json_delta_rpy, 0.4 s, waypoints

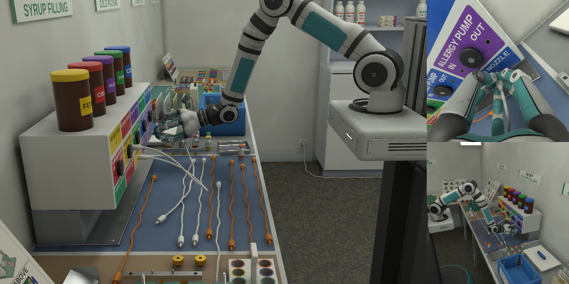R 718 -227 922, 96 5 -28, -28 15 -95, 9, tips 0 -9 145, 11 -4 146, 9 12 145, -8 11 146, -10 -3 146. Base. Camera 496 1192 1375, 2 -94 -33, -100 -2 -2

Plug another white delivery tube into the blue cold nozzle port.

{"arm": {"position": {"x": 4.7, "y": 0.2, "z": 0.2}, "grip": 0.12, "thumb": {"thumb_x": 0.0, "thumb_y": 21.8, "thumb_z": -15.9}, "index": {"index_x": -33.0, "index_y": 11.7, "index_z": -28.9}, "middle": {"middle_x": -20.8, "middle_y": -25.3, "middle_z": -25.0}, "ring": {"ring_x": 21.8, "ring_y": -26.2, "ring_z": -27.0}, "little": {"little_x": 31.0, "little_y": 9.3, "little_z": -26.5}}, "base": {"forward": -0.1, "left": 0.0, "turn_left": 0.0}}
